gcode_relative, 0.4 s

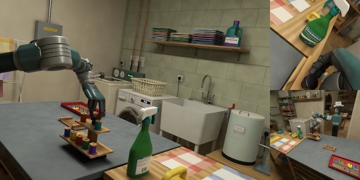R 559 -297 169, 0 1 -100, 5 -100 -1, 29, tips 16 24 125, 24 68 126, 6 68 125, -10 43 56, -22 42 51. Base. Camera -59 -1075 454, 73 67 -15, 68 -72 15

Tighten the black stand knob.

G91 G1 X0.0 Y0.4 Z-0.3 A-0.3 B-0.2 C46.5 S39.6
M100 (thumb) -0.8 -3.1 0.0
M100 (index) 0.1 6.9 0.1
M100 (middle) 0.0 4.6 0.0
M100 (ring) -0.2 -1.2 5.5
M100 (little) 0.1 -1.6 4.8
